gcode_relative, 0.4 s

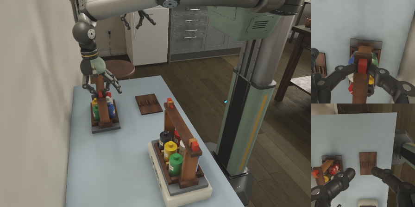R 455 -261 365, 0 -1 -100, -100 -4 0, 25, tips 0 -22 145, 23 103 129, 0 20 146, -23 102 129. L 661 52 204, -7 3 -100, 100 0 -7, 16, tips 0 17 144, 23 -79 145, 0 -17 146, -23 -79 145. Base. Camera 646 821 657, -23 -79 -57, -96 27 0

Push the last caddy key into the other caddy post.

T1 G91 G1 X0.0 Y0.3 Z0.1
T2 G91 G1 X-1.4 Y2.5 Z0.0 A0.0 B0.0 C0.0 S17.4
T2 M100 (thumb) 0.0 1.1 0.1
T2 M100 (index) 0.0 -13.4 -9.1
T2 M100 (ring) 0.0 -13.4 -9.1
